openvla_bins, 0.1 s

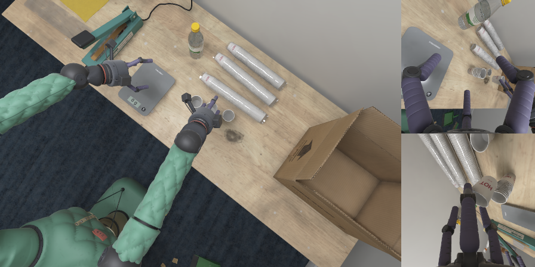R 43 -103 841, 32 -54 78, -32 71 62, 53. L -202 -231 836, 67 -26 70, 58 -40 -71, 102. Camera 1006, 0 -12 -99

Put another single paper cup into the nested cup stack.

118 120 131 128 129 125 130 128 128 128 128 128 128 255
